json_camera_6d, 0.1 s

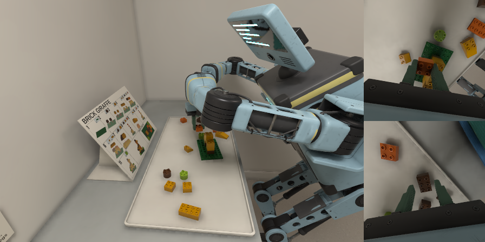R 110 -47 1154, 4 90 44, 62 -37 69, 44. L 79 27 900, 5 89 45, 98 -12 14, 30. Base. Camera 531, -5 -90 -44
{"right": {"position": [0.110, -0.047, 1.154], "rotation": [-0.786, -0.244, 0.568, 0.617, -0.373, 0.693], "gripper": 0.044}, "left": {"position": [0.079, 0.027, 0.900], "rotation": [-0.176, -0.435, 0.883, 0.983, -0.123, 0.136], "gripper": 0.030}, "base": [0.000, 0.000, 0.000]}

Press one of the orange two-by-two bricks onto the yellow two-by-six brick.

{"right": {"position": [0.111, -0.047, 1.154], "rotation": [-0.786, -0.245, 0.568, 0.617, -0.373, 0.693], "gripper": 0.044}, "left": {"position": [0.116, 0.023, 0.899], "rotation": [-0.066, -0.441, 0.895, 0.996, -0.083, 0.032], "gripper": 0.020}, "base": [0.000, 0.000, 0.000]}
